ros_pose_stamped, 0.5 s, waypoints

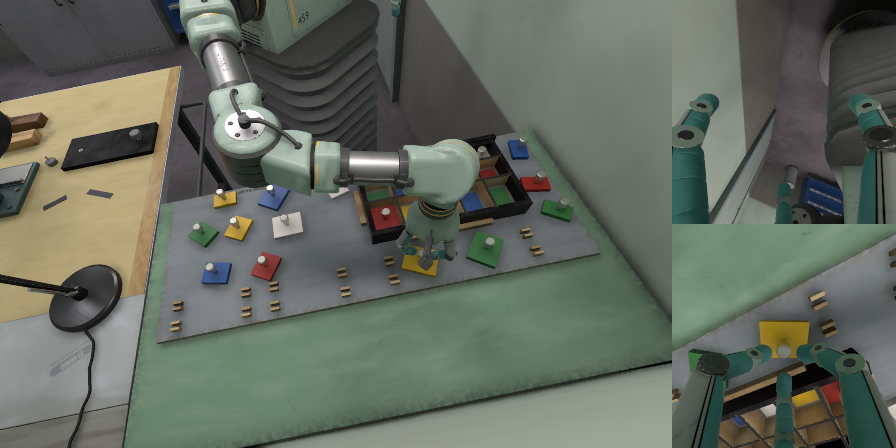R 589 -250 85, 0 0 -100, -99 10 0, 31, tips 0 -23 146, 20 12 147, -20 12 147. L 264 158 353, -12 39 -91, 4 -92 -39, 142, tips 0 82 147, 71 -41 147, -71 -41 147. Base. Camera 690 -552 679, -41 33 -85, 75 65 -11
right_pose: {position: {x: 0.5888, y: -0.2504, z: 0.0854}, orientation: {x: -0.669, y: 0.743, z: -0.002, w: 0.000}}
right_gripper: {position: 0.0311}
right_thumb: {thumb_x: 0.0000, thumb_y: -0.0234, thumb_z: 0.1461}
right_index: {index_x: 0.0203, index_y: 0.0122, index_z: 0.1466}
right_middle: {middle_x: -0.0202, middle_y: 0.0119, middle_z: 0.1465}
left_pose: {position: {x: 0.2636, y: 0.1583, z: 0.3532}, orientation: {x: -0.978, y: -0.033, z: 0.052, w: 0.199}}
left_gripper: {position: 0.1421}
left_thumb: {thumb_x: 0.0000, thumb_y: 0.0820, thumb_z: 0.1466}
left_index: {index_x: 0.0711, index_y: -0.0410, index_z: 0.1465}
left_middle: {middle_x: -0.0711, middle_y: -0.0410, middle_z: 0.1465}
base: {forward: 0.0000, left: 0.0000, turn_left: 0.000}

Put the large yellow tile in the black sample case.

right_pose: {position: {x: 0.5889, y: -0.2503, z: 0.0608}, orientation: {x: -0.669, y: 0.743, z: -0.002, w: 0.001}}
right_gripper: {position: 0.0269}
right_thumb: {thumb_x: 0.0000, thumb_y: -0.0204, thumb_z: 0.1461}
right_index: {index_x: 0.0173, index_y: 0.0102, index_z: 0.1466}
right_middle: {middle_x: -0.0172, middle_y: 0.0099, middle_z: 0.1465}
left_pose: {position: {x: 0.2635, y: 0.1582, z: 0.3532}, orientation: {x: -0.978, y: -0.033, z: 0.052, w: 0.199}}
